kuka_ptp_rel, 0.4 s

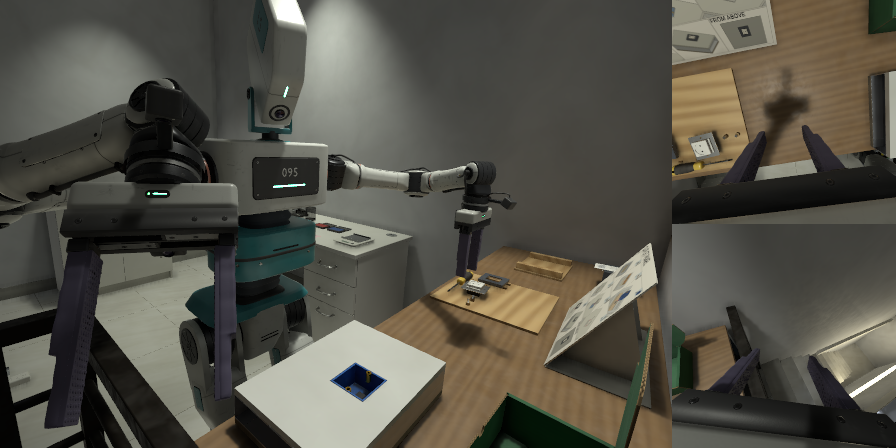R joints 87 70 -67 107 -122 91 60, 553 -457 1119, 56 -32 -76, -50 -87 0, 88. L joints 76 62 -66 97 -95 102 33, 464 364 986, 0 0 -100, 0 -100 0, 66. Torso joints 390. Base. Camera 784 -521 1296, -66 72 -23, 73 68 4

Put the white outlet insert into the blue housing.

L: PTP_REL {A1 -1.17, A2 0.80, A3 -0.25, A4 -3.21, A5 -1.55, A6 -2.25, A7 -4.16}
